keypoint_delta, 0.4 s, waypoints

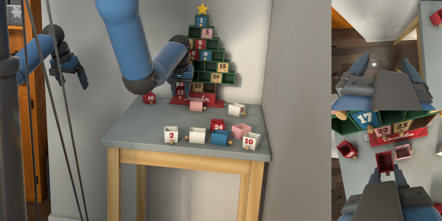R 72 420 1585, 8 88 46, 99 0 -16, 40. L -336 396 1578, 19 87 46, 92 0 -38, 94. Base. Camera 1259, 1 30 95, 100 -4 0

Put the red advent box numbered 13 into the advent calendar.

R558412519504501499493501502 L500500500 B500500500
